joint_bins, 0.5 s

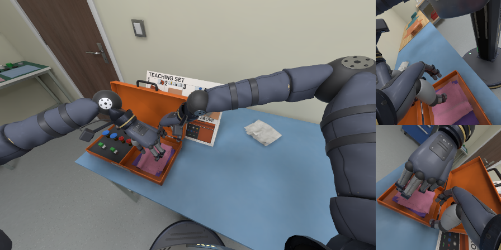R joints 108 24 -110 111 81 -39 31, 461 49 124, 1 0 -100, 46 89 1, 49, tips 15 15 124, 24 79 126, 6 79 125, -10 40 67, -21 39 60. L joints 78 53 -76 116 115 -74 -55, 385 124 122, 0 0 -100, 42 91 0, 47, tips 15 -16 124, 24 -78 125, 6 -78 125, -10 -41 66, -21 -39 59. Torso joints 620. Base. Head -3 46. Camera 131 -4 533, 70 -4 -72, -5 -100 0

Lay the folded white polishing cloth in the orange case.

145 194 110 180 125 128 115 146 128 127 128 128 130 128 128 130 128 128 128 128 128 128 128 132 129 123 128 130 130 127 124 128 128 128 128 128 128 128 128 128 128 128 128 128 128 128 128 128 128 128 128 128
